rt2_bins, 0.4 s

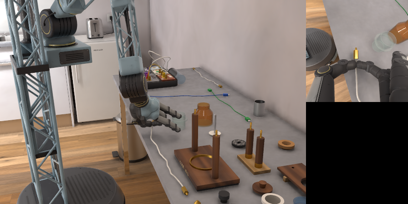R 294 -505 48, 44 43 -79, 80 -59 13, 0, tips 0 -12 159, 30 108 171, 0 7 162, -30 103 173. Base. Camera -250 -1659 599, 41 85 -33, 90 -44 -3

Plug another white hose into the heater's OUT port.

0 128 128 135 128 128 128 255 128 128 128 128 130 127 128 128 128 128 127 128 128 128 128
